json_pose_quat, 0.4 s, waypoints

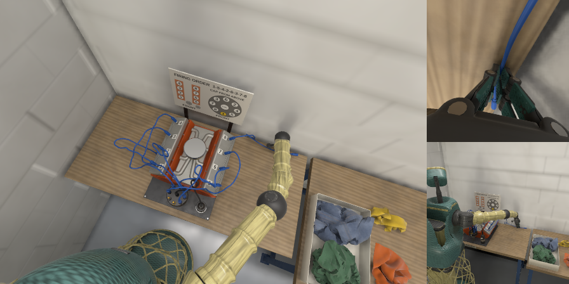R 955 -602 24, 11 -26 -96, 99 -2 12, 6. Base. Camera 326 -241 1303, 40 6 -91, 28 -96 6
{"arm": {"position": [0.955, -0.602, 0.024], "rotation": [0.134, 0.712, 0.687, -0.050], "gripper": 0.006}, "base": [0.000, 0.000, 0.000]}

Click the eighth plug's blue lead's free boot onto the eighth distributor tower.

{"arm": {"position": [0.924, -0.597, 0.053], "rotation": [0.135, 0.701, 0.699, -0.048], "gripper": 0.000}}
